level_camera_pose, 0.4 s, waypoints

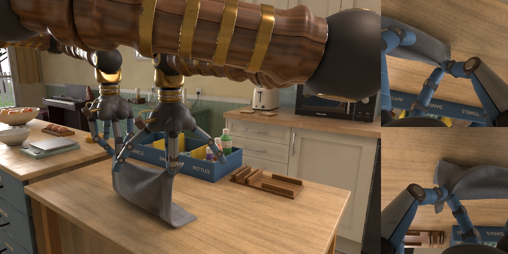R -51 271 686, 0 100 0, -18 0 98, 2, tips 0 -5 175, 138 0 162, 1 16 178, -139 0 161. L -244 271 834, 0 100 0, -90 0 -43, 1, tips 0 5 176, 75 0 179, -1 -15 178, -139 0 161. Base. Camera 437, 0 23 97, 100 0 0
R487568422500600500482500598002t500500500i500500500m500500500r500500500 L439568458500600500410500457001t500500500i500500500m500500500r500500500 B500500500

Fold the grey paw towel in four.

R484574417500600500482500598000t500510493i501500500m499488494 L435574453499600500411499454000t500490493m501513493
